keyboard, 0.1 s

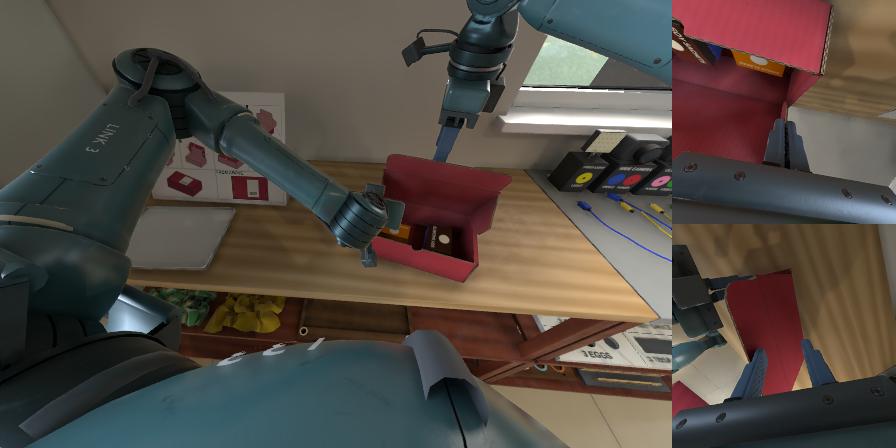R 188 192 373, 5 99 15, 36 -16 92, 44. L 92 324 381, 30 53 80, -94 2 34, 2. Base. Head 21 46. Camera 448, 0 72 70, 100 0 0

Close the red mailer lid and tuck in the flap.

R> f3 s3 L> x2
